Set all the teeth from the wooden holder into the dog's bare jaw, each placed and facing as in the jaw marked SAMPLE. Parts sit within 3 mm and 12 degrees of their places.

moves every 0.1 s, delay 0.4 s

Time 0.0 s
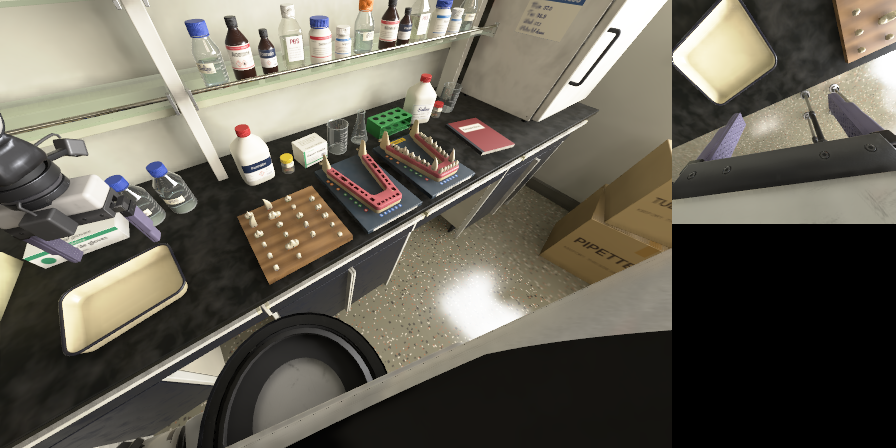C553 R401586300500600500594500535110e410551214

hold
B501498499
B504493498
B508485496
B512477494
B515469491
B517464490
B519460489
B521458489
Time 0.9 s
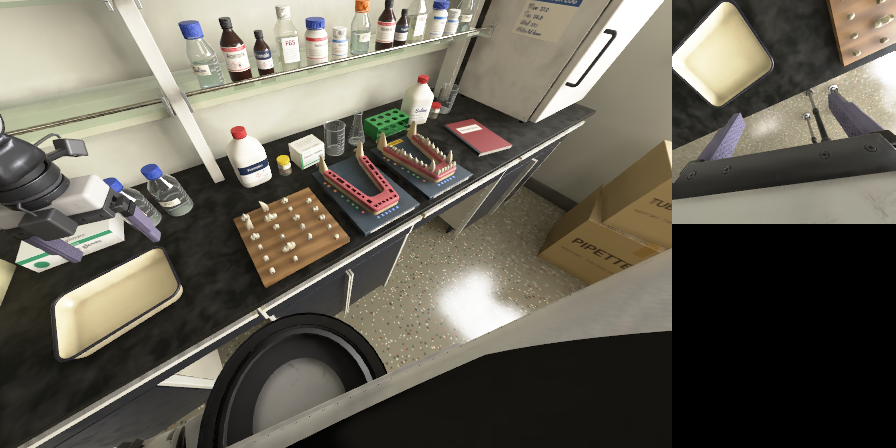C553 R401586300500600500594500535110e410551214

B521457488
B521458488
B519461489
B517465490
B515470491
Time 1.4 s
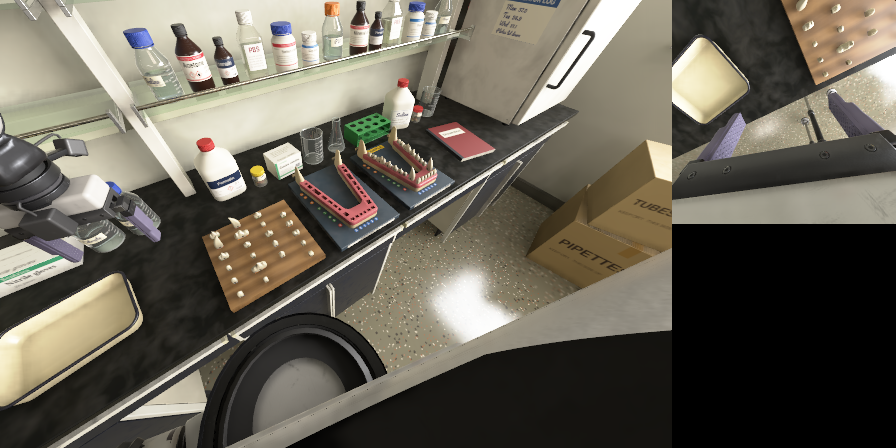C553 R401586300500600500594500535110e410551214

B512476493
B508483495
B504492498
hold
hold
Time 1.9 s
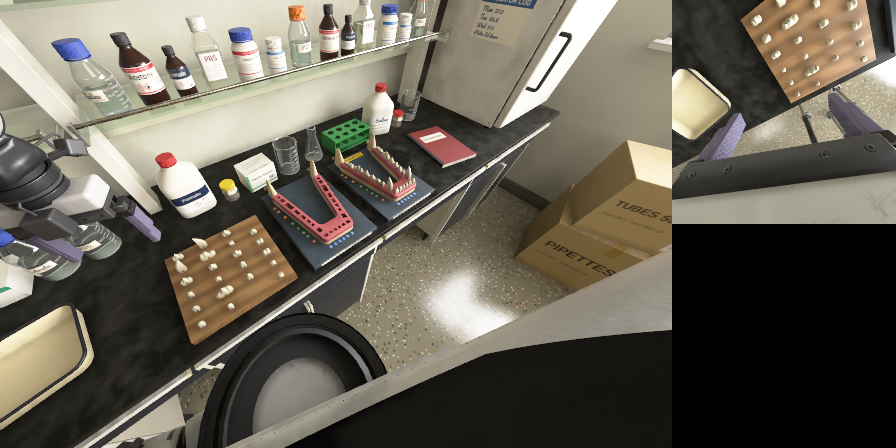C553 R400586299500600499594500535110e409551212

hold
hold
hold
hold
R500500500500497500460
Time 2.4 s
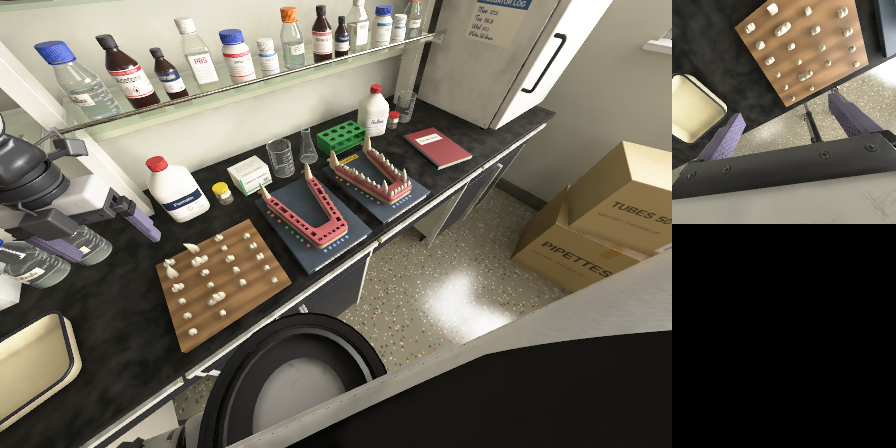C553 R401586300500600500594500535110e410551214

R500500500500494500460
R499500499500486500460
R499501498500477500500
R499505497500471500460
R499510497500468500460
R498518497500467500460
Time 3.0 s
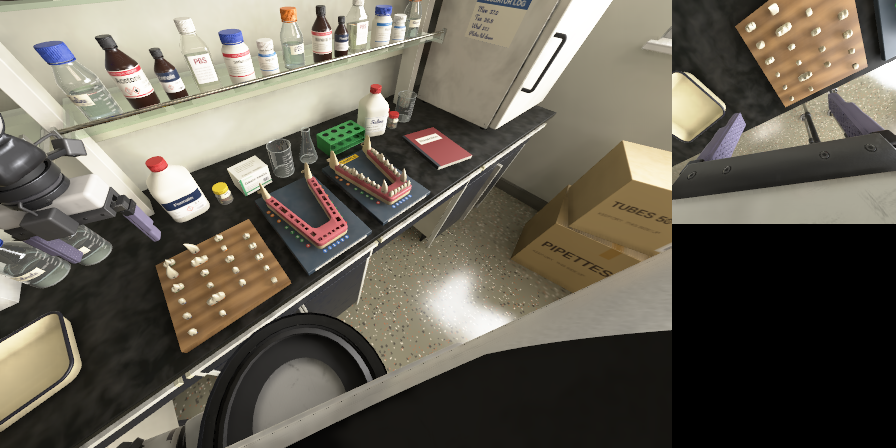C553 R401586300500600500592500540106e410550213

R498526497500466500500e505497492
R498534497500466500500e504499492
R498538497500466500500
R498542498501467500500
R498545498501467500500
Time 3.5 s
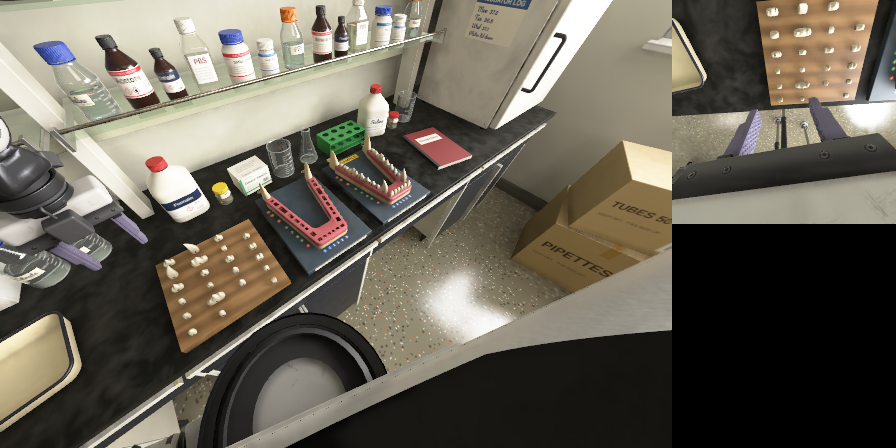C553 R400591298500600500560500580049e412547210

R499546497500467500500
R499545497500466500500
R499543497500466500500
R498540497500467500500
R498534498500469500500
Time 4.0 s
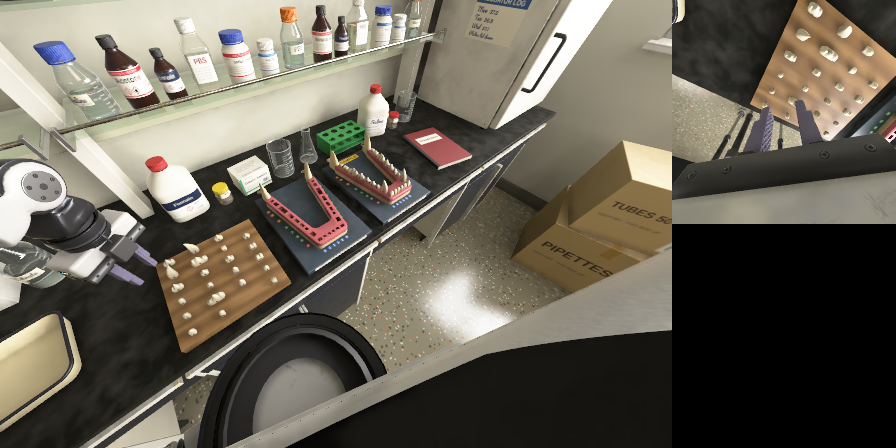C553 R399611297500600500506500600030e412551208

R499529498501473500500
R499521499501481500500
R500514499500489500500
R500506500
R500502500
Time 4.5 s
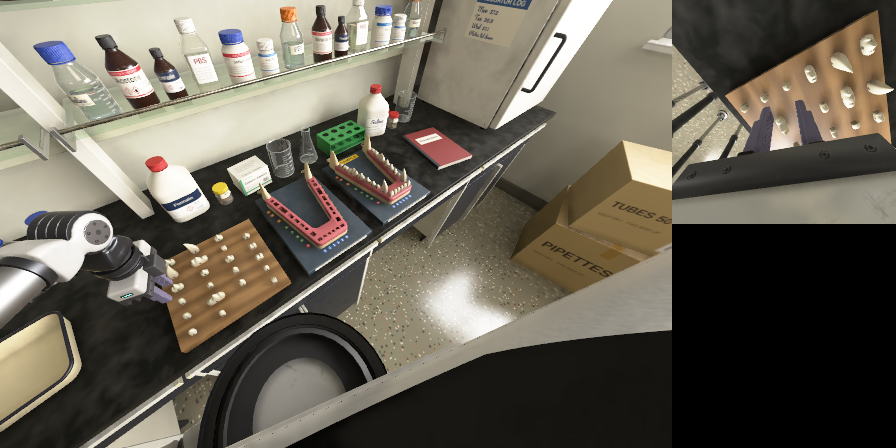C553 R398631295500600500451501587030e411556208

hold
hold
R496502502500499500500
R493505504
R494510504
R498514502
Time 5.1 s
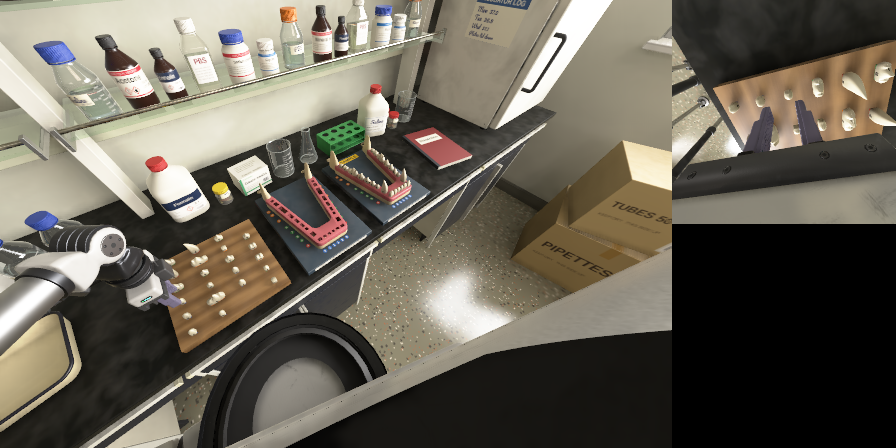C553 R398636295500600500440500580030e410557209

R500516500
R500516500
R500515500
R500513500
R500510500
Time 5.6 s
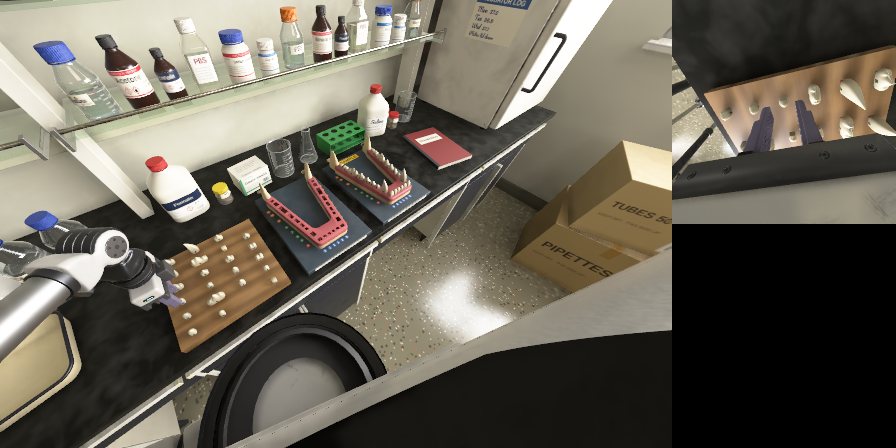C553 R396642296500600500439500579030e409560210

R500508500
hold
hold
hold
R500500500500500500478
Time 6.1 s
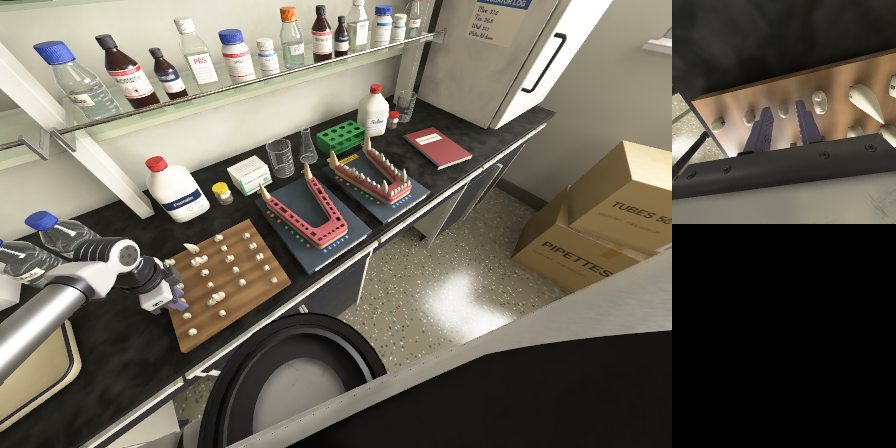C553 R396648296500600500439500579030e408563211

hold
hold
hold
hold
hold
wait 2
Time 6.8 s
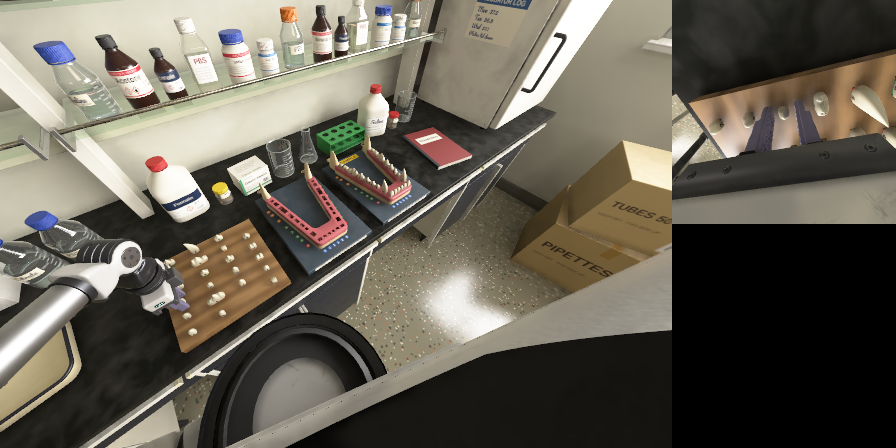C553 R396648296500600500439500579012e408563211

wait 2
R500491500
R500482500
R501470500
R504464501
R513463507
R526468514
R541480523
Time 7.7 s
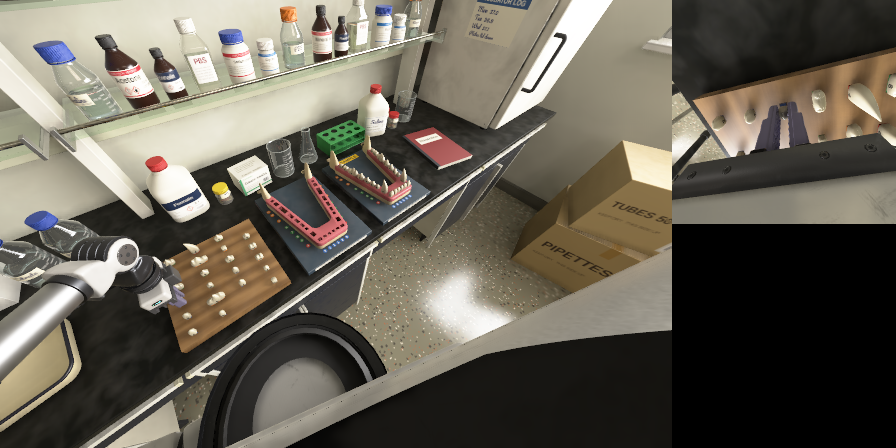C553 R396643296500600500439500579012e409560210

R553491528
R560499532
R561500533
R561500533
R561500532
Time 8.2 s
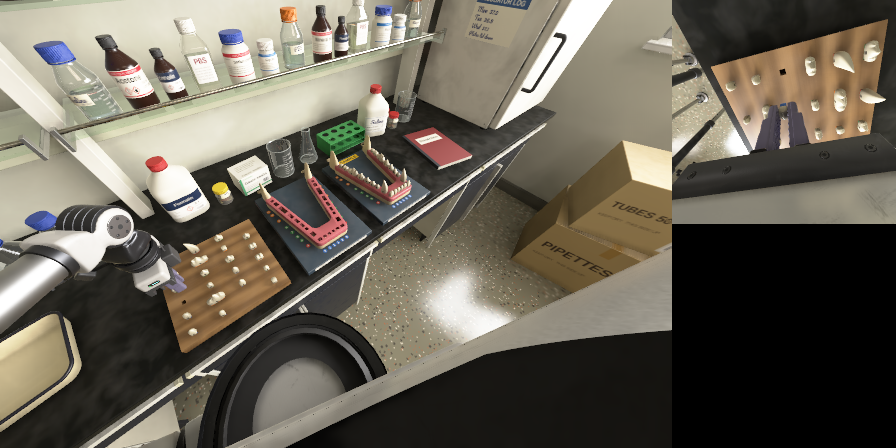C553 R411628304500600500439500579012e408551217

R562500532
R561500532
R561500533
R561500533
R562500533e509514568
